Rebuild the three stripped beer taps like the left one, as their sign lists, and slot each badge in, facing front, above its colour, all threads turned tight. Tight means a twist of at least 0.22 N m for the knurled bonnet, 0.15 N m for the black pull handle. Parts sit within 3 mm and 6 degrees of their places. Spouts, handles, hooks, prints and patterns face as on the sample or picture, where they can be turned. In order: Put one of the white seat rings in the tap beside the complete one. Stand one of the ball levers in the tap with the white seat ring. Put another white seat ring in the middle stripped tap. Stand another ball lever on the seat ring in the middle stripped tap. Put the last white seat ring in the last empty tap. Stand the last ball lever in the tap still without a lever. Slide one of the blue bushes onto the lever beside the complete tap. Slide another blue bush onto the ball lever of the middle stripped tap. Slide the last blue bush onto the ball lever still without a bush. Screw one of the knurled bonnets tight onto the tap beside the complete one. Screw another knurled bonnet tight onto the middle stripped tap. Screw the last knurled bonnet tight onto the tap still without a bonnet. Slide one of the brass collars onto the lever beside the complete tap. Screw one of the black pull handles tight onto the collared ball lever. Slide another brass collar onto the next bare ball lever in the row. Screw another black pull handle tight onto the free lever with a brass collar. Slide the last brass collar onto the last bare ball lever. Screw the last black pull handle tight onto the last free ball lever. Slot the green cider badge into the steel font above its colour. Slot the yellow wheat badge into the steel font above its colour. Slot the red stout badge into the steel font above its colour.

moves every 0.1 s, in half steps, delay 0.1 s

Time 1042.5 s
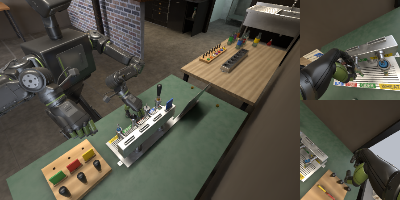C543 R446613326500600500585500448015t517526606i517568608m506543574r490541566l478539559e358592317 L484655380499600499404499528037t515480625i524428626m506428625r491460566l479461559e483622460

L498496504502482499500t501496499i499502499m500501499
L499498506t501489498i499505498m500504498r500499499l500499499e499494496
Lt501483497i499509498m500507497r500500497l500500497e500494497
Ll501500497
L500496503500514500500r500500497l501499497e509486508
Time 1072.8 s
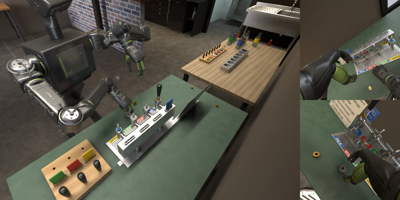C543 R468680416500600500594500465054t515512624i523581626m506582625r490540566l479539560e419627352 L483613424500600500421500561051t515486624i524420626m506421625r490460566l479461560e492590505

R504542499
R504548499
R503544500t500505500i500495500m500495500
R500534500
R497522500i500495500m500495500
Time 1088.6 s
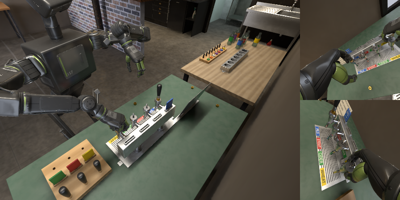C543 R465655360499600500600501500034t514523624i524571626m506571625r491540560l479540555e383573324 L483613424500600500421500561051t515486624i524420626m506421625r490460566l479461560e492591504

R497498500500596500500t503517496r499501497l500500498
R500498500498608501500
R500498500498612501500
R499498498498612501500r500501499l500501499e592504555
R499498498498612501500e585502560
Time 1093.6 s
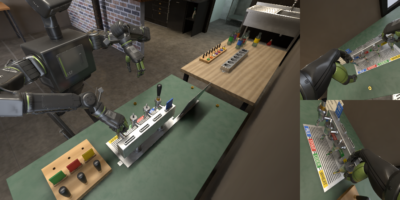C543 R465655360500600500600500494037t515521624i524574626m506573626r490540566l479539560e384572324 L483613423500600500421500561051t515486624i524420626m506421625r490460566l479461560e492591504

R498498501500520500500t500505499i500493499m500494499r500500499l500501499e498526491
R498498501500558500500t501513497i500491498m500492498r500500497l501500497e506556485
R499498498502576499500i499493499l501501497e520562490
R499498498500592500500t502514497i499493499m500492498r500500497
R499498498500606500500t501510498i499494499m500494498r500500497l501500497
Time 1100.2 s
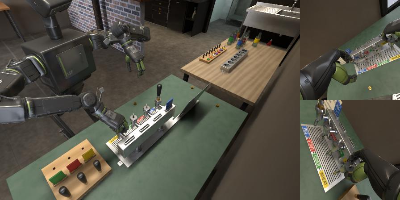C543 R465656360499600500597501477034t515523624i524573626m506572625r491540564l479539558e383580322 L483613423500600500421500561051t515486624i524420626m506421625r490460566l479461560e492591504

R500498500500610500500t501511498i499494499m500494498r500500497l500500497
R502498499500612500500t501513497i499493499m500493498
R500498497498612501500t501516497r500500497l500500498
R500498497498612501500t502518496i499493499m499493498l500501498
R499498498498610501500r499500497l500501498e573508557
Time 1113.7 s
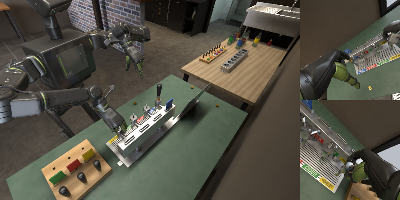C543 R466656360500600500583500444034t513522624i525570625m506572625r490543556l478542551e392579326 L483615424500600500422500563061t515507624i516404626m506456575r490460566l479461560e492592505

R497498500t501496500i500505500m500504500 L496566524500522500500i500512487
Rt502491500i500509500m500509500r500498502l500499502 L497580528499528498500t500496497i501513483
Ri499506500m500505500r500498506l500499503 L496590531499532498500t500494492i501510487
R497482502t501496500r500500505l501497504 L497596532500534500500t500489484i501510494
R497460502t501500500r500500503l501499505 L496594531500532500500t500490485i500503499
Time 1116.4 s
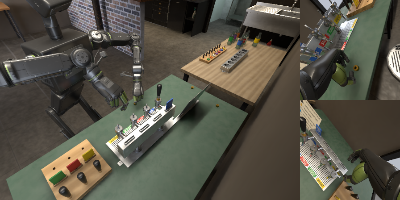C543 R468613361499600500592501462051t515514624i524579625m506579625r490540566l478539559e380561328 L480689447500600500494500600019t517477607i517430608m506456574r490460566l478461560e473615541

L494536499
L497532500t501495500i501505500
L497522500
L497514500i501505500
Lt500498500i500505500
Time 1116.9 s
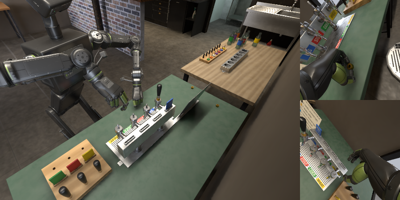C543 R468613361499600500592501462051t515514624i524579625m506579625r490540566l478539559e380561328 L479697446500600500494500600013t517473607i518434608m506456574r490460566l478461560e473620539

Li500505500
L498498501t500498500i500505500
Li500500499
Lt500499499i500502499r500500499l501500499
Lt501497498i501504498m500500497r500500497l501500497
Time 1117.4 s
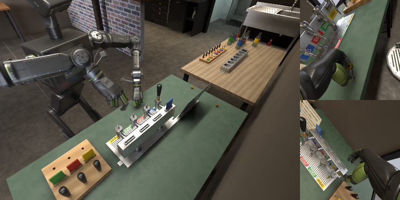C543 R468613361499600500592501462051t515514624i524579625m506579625r490540566l478539559e380561328 L479698446500600500494500600009t517471607i518437608m506456574r490460566l478461560e473620539

Lt500495497i501506497
Lm500500497r500500497l501500497
Lt500495498i501507498m500500497r500500497l501500497
Lm500500497r500500497
L497494500m500500497r500500497l500500498
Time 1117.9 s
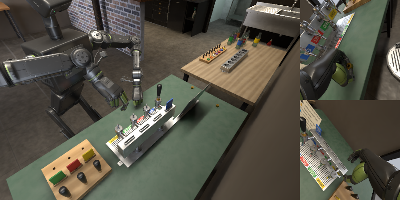C543 R468613361499600500592501462051t515514624i524579625m506579625r490540566l478539559e380561328 L479698447500600500494500600007t517469606i518438608m506456570r490460562l479461555e473620539

L498478497i501507497m500500497r500500497l500500498
L499458493500498500500
L499436483500496500500m500500497r500499498l500499498
L497418470500494500500
L496408460500488500500m500499497
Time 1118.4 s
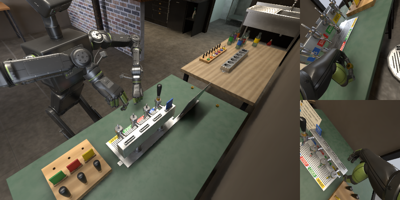C543 R468613361499600500592501462051t515514624i524579625m506579625r490540566l478539559e380561328 L479688444500600500492500600007t517469607i518438608m506456565r491460558l479460552e473618540

L497408454500484500500r499499499l500499499
L497406451500484500500e532488463
L496406450500486500500e537482456
L498408448500486500500r500499499l500499499e537488443
L501410446500486500500e537486438
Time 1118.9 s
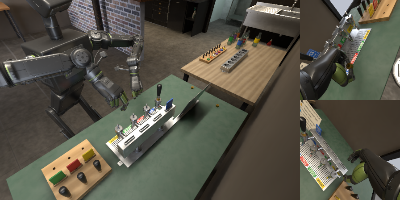C543 R468613361499600500592501462051t515514624i524579625m506579625r490540566l478539559e380561328 L479663431500600500478500598008t517469607i518438608m506455563r490459557l478459551e480614532

L508412443500486500500
L516416439500484500500
L526428436500486500500
L537440433500488500500
L549464436500488500500
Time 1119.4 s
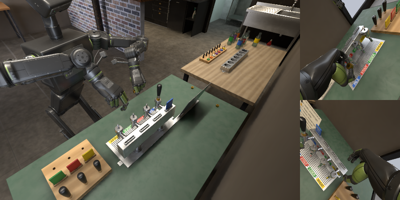C543 R468613360499600500592501462051t515514624i524579625m506579625r490540566l478539559e380561328 L485641414500600501465499594008t518469607i518438608m506455563r490458556l478458551e490609512

L555484444500490500500
L553500454499490498500
L544506463499490498500
L535514473499492498500
L524518481499494498500
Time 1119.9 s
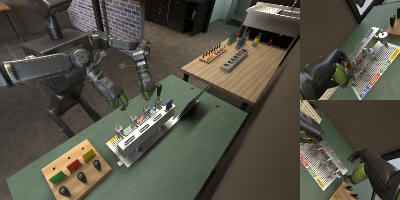C543 R468613360499600500592501462051t515514624i524579625m506579625r490540566l478539559e380561328 L499639400500600501456499590008t518469607i518438608m506455563r490458556l478458551e493608497

L513518490
L505514496
L500508500
hold
hold
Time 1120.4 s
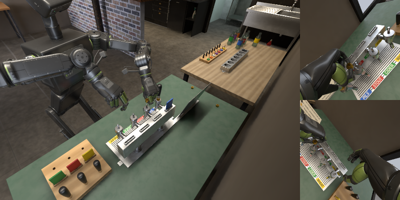C543 R468613360500600500592501462051t515514624i524579625m506579625r490540566l478539559e380561328 L502644398500600501454500589008t518469607i518438608m506455563r490458556l478458551e493610494

L498496501500498500500
hold
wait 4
L498498504
hold
hold
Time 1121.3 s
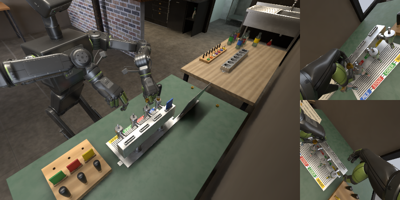C543 R468613360499600500592501462051t515514624i524579625m506579625r490540566l478539559e380561328 L502643398500600501454499589008t518469607i518438608m506455563r490458556l478458551e493610495

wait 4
L498500501
L496504501498500501500
L496508501
L496508501e500502503
L494510502e500500500
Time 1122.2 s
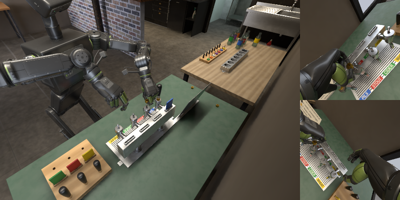C543 R468613360499600500592501462051t515514624i524579625m506579625r490540566l478539559e380561328 L501645398499600500454500589008t518469607i518438608m506455563r490458556l478458551e492611495

L496508501498500501500e500500500
L497508500e499506498
L498508501
L497510502
L497510502
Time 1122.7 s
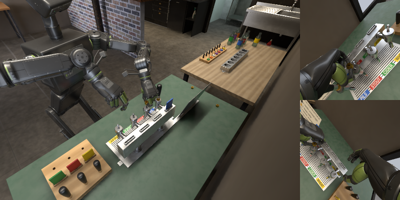C543 R468613360500600500592501462051t515514624i524579625m506579625r490540566l478539559e380561328 L501648398499600499454500589008t518469607i518438608m506455563r490458556l478458551e492612495

L498510501
L498510501
L498508501
L498508501
L498510501
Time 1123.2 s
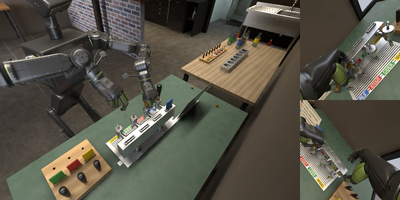C543 R468613360499600500592501462051t515514624i524579625m506579625r490540566l478539559e380561328 L501651398499600499454500589008t517469607i518438608m506455563r490458556l478458551e492613496

L498510501
L498508501
L498508501
L498508501
L498508501
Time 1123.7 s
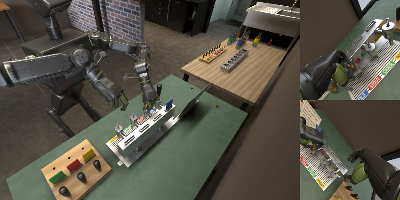C543 R468613360499600500592501462051t515514624i524579625m506579625r490540566l478539559e380561328 L501654398498600499454500589008t517469607i518438608m506455563r490458556l478458551e492615496

L498504501t500496498i501508496r500499500
hold
hold
Lt500498499i501504498
Lt500499500i500501500
Lt500502500i500498500
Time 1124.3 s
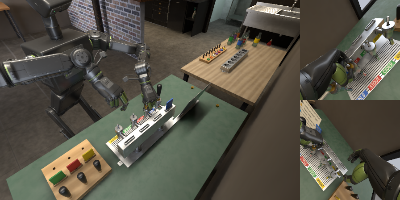C543 R468613360499600500592501462051t515514624i524579625m506579625r490540566l478539559e380561328 L501656398499600499454500589008t517469607i518438608m506455563r490457556l478458551e491616496

Lt500504500i500496500
Lt499507499i499492499m500501502r500501502l500501501
Lm500501506r500502503l500501503
Lt500502500i500497500m500502507r500503504l501502506
Lm500501507r500501506l500501504
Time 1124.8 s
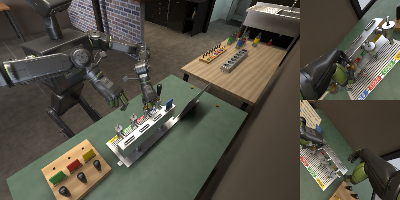C543 R468613360499600500592501462051t515514624i524579625m506579625r490540566l478539559e380561328 L501656398499600499454500589018t517476606i517430608m506456565r490458558l478459552e491616496

Li500501500m500500505
Lr500501503l500500502
L498488501m500499502r500500502
L498468501r500500502
L498446501l501500502
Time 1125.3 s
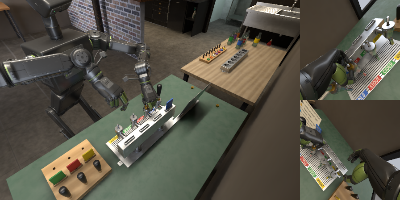C543 R468613360499600500592501462051t515514624i524579625m506579625r490540566l478539559e380561328 L501655398498600499454500589017t517476607i517431608m506457573r490460564l478460557e491615496

L497430502r500500501
L496426501
L496432501l500501501e507462492
L498446501
L500462503
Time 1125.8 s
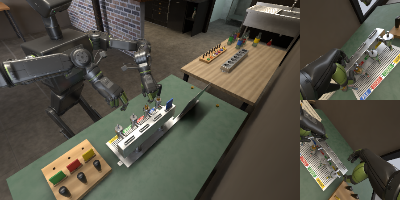C543 R468613360499600500592501462051t515514624i524579625m506579625r490540566l478539559e380561328 L501638398499600499454500589017t517476607i517431608m506456574r490460566l479461559e493607495

L498478501
L498490501
hold
hold
hold
B502505496
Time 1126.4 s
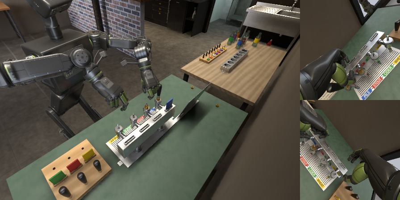C543 R468613360499600500592501462051t515514624i524579625m506579625r490540566l478539559e380561328 L501633398499600499454500589017t517476607i517431608m506456574r490460566l479461560e493604494

B506513487
R501498504 B511524477
B516533468
B520542461
B523549454
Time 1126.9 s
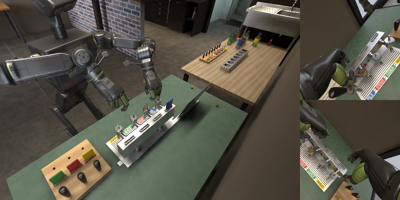C543 R470613360500600501590500456051t515514624i524579625m506579625r490540566l478539559e382561334 L505633396499600500459500591017t517476607i517431608m506456574r490460566l479461560e505604493

B526554449
B529556445
B530558443
B529558443
B528556446
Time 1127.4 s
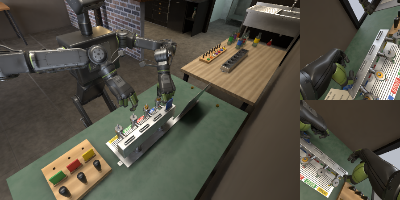C543 R480613361500600500579500439051t515514624i524579625m506579625r490540566l478539559e387561352 L521633389499600500478500598017t517476607i517431608m506456574r490460566l479461560e539604483

B526553449
B523547454
B519540461
B516532468
B511523477
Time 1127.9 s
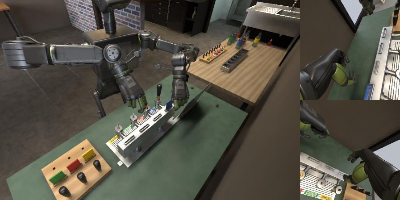C543 R489613360499600500567501425051t515514624i524579625m506579625r490540566l478539559e395561368 L535633380498600500496500600017t517476607i517431608m506456574r490460566l479461560e569604469

B506513487
hold
R492496503499500498500
R494498502
hold
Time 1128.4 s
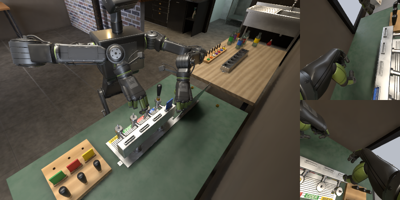C543 R490613359500600500563500422051t515514624i524579625m506579625r490540566l478539559e397561372 L537633377499600500501500600017t517476607i517431608m506456574r490460566l479461560e576604464

hold
hold
hold
hold
hold
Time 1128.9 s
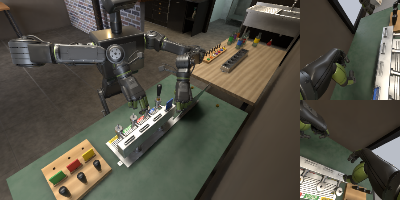C543 R490613359500600500563500423051t515514624i524579625m506579625r490540566l478539559e397561372 L537633377498600500501500600017t517476607i517431608m506456574r490460566l479461560e576604464

hold
R486506488500502500500t500501500 L517498515t500501500i500499500
R469516473500506500500t501510499i500495500m500495499r500500499 L541498529
R454526460500508500500t500505500m500495500r500500501 L560498544
R441532450500510500500t501511498i499494499m500494499r500500499 L574498556500498500500
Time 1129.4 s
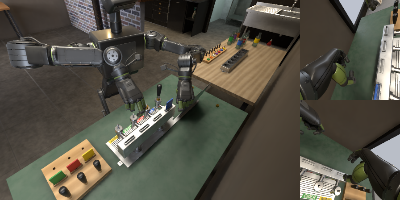C543 R487615356500600500562500421047t515517624i524578625m506578625r490540565l478539559e394563372 L541633379499600500501500600018t517476607i517430608m506456574r490460566l479461560e577605468

R433536443500510500500t500499500i500499500m500500501r500500501 L581498561
R429538439500512500500m500501500e447534506 L585498563
R431538437499512498500e449532509 L585498563
R431538437499512498500 L587498562500498500500
R431538437498512501500 L587498562
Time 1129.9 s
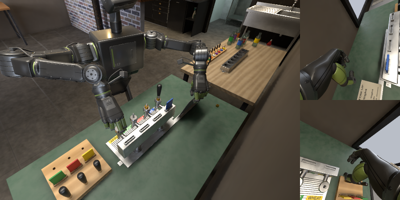C543 R469625340501600500553500415040t515520624i524575625m506575625r490540566l478539559e379573373 L563633395498600500500500600018t517476607i517430608m506456574r490460566l479461560e583605490

R431538437498512501500 L587500562502498499500e501490570
R431538437500512500500 L587498562
R429538436500512500500 L585500563
R429536439500512500500e476516511 L584508561499498498500
R429538439500512500500 L582518560
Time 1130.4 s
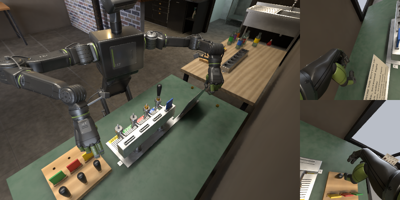C543 R449637323500600500543500410041t515519624i524575625m506575625r490540566l478539559e369583376 L587633412499600500498500600018t517476607i517430608m506456574r490460566l479461560e583603509

R431536437497512500500 L580532560
R433538441497510500500 L576544555
R437536443500510500500 L574554552502498499500
R442532449500510500500 L567562549
R450526455498508501500 L560572544500498500500
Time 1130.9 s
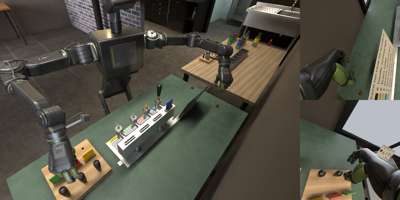C543 R431648306500600501534501406041t515519624i524575625m506575625r490540566l478539559e364587378 L609643427499600500497500600018t517476607i517430608m506456574r490460566l479461560e581604519

R458522462498508501500 L555578541
R465518469499506498500 L551584539499498498500
R473512475499504498500 L547586534
R480508485500504500500 L542586531502498499500e502522480
R488504491 L537582527
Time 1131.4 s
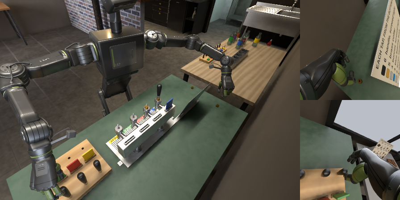C543 R420654296500600500528500404041t515519624i524575625m506575625r490540566l478539559e365590377 L625665438499600500495500600018t517476607i517430608m506456574r490460566l479461560e580609520

R492502496 L531568524499498498500
L523554520
L517536515
L507522509
L504508505
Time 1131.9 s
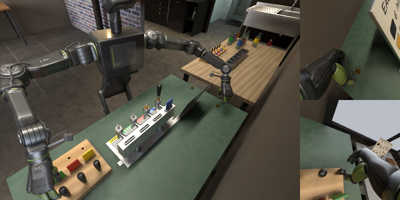C543 R418655295500600500527500404041t515519624i524575625m506575625r490540566l478539559e365590377 L633683444500600500494500600018t517476607i517430608m506456574r490460566l479461560e580615515

L500500503
hold
hold
L498498501
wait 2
R500498503
hold
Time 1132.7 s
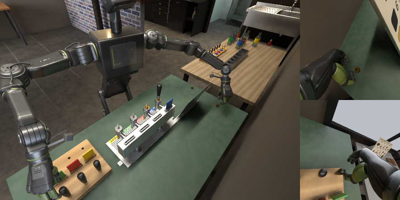C543 R418655295500600500527500404041t515519624i524575625m506575625r490540566l478539559e365590377 L634684444500600500494500600018t517476607i517430608m506456574r490460566l479461560e580616514

hold
hold
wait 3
R497518505
R493540511
R493550511
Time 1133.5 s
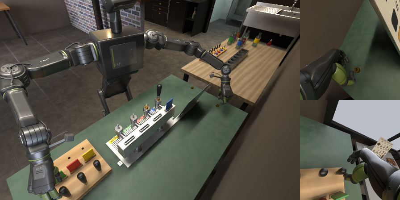C543 R418658295500600500527500404041t515519624i524575625m506575625r490540566l478539559e365590377 L634684444500600500494500600018t517476607i517430608m506456574r490460566l479461560e580616514

R495546507t500504500i500495500m500496500
R497536502
R498522501t500504500i500495500m500496500e509502493
R498510501t500503500i500495500m500496500e508498494
Rt500503500i500495500m500496500e505498496
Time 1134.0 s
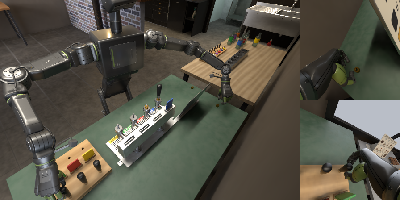C543 R417668296500600500527500404032t515524624i524569625m506571625r490540566l478539559e366593376 L634684444500600500494500600018t517476607i517430608m506456574r490460566l479461560e580616514

Ri500495500m500496500
Rt499503500i500495500m500496500
Ri500499500m500496500
Rt500498500m500496500
Rm500496500
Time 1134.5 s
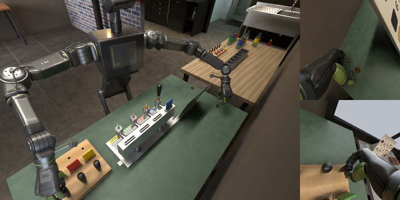C543 R417668296500600500527500404024t515526624i524565626m506565625r490540566l478539559e366593376 L634684444500600500494500600018t517476607i517430608m506456574r490460566l479461560e580616514

Rt501505499i499496499m500500499r500500499
Rt501513498i499494499m500499499r500500497l501500498
hold
R500494503t501512497i499493498m500496498r500500497l501500497
R500478503m500495498r500500497
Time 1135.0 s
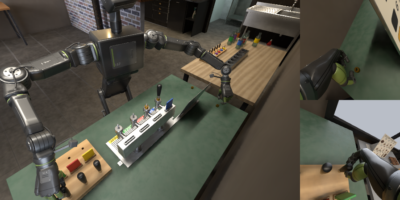C543 R417668296500600500527500404022t515527624i524564626m506565625r490540564l479539557e366593376 L634684444500600500494500600018t517476607i517430608m506456574r490460566l479461560e580616514

R500460503i499491497m500494498r500500497l500500498
R500444510t501512498r500500497l500500498
R503430520500498500500t501513497r500500497l500501498
R509416534500494500500t501516496i498491498m499494498l500501498
R513406543498490501500t502517495r500501498l500501498
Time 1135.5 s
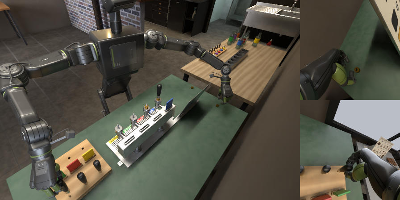C543 R418655299500600500528500404022t515527624i524563625m506563625r491540559l479540554e363591379 L634684444500600500494500600018t517476607i517430608m506456574r490460566l479461560e580616514

R513404549498490501500t502518495i498490497m500493498l500501498
R514406553500490500500t502517495r499501498
R516406553503490500500r499501499l500501499
R516408553503490500500
R519410556500490500500r500502499e495480509
